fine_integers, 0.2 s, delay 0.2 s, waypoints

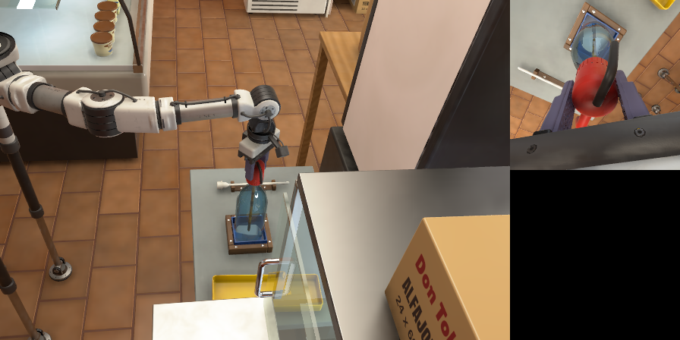R 909 -141 292, -1 0 -100, -64 -76 1, 45. Camera 810 -1041 1196, 8 70 -71, 100 -2 8
90942,-14138,29213,29457,-10767,-67,4491

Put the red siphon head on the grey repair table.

90367,-14841,34159,29449,-10800,-58,3514
